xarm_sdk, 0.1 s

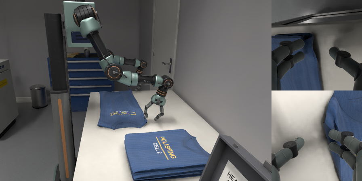R 433 -327 38, -34 4 -94, -87 37 33, 40, tips 0 -29 145, 12 28 146, -12 28 146. L 472 270 37, -34 4 -94, 90 -28 -34, 40, tips 0 29 145, 12 -28 146, -12 -28 146. Base. Camera 37 -1358 559, 26 92 -31, 96 -27 2
right.set_servo_cartesian([433.0, -327.0, 37.5, 160.6, -5.5, -111.4])
right.set_gripper_position(271)
right.move_thumb(0.0, -29.4, 145.4)
right.move_index(11.5, 27.7, 146.3)
right.move_middle(-11.5, 28.0, 146.3)
left.set_servo_cartesian([471.9, 269.6, 37.1, -160.0, 3.5, 74.1])
left.set_gripper_position(272)
left.move_thumb(0.0, 29.3, 145.1)
left.move_index(11.5, -28.2, 146.4)
left.move_middle(-11.5, -28.1, 146.3)
base.move(0.0, 0.0, 0.0)

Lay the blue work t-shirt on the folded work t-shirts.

right.set_servo_cartesian([442.6, -328.4, 41.1, 164.4, -4.6, -111.7])
right.move_thumb(0.0, -29.6, 145.2)
right.move_index(11.5, 27.6, 146.3)
right.move_middle(-11.5, 28.1, 146.2)
left.set_servo_cartesian([481.0, 269.0, 40.7, -163.8, 3.0, 73.9])
left.set_gripper_position(273)
left.move_thumb(0.0, 29.3, 145.2)
left.move_index(11.5, -29.1, 146.8)
left.move_middle(-11.5, -27.8, 146.3)
base.move(0.1, 0.0, 0.0)
